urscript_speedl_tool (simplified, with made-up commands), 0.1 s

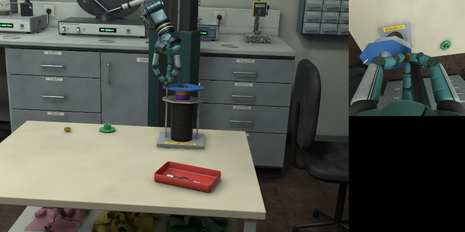R -15 357 1601, -1 100 1, -74 -1 67, 14, tips 0 -15 152, 13 8 152, -13 8 152. Base. Camera 602, 1 30 95, 100 -3 0

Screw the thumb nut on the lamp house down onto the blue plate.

speedl(in_tool([0.000, 0.000, -0.020, 0.05, 0.05, 1.52]), a=5)
rq_move(231)
set_thumb([0.000, 0.000, 0.000])
set_index([0.000, 0.000, 0.000])
set_middle([0.000, 0.000, 0.000])
set_base([0.000, 0.000, 0.00])
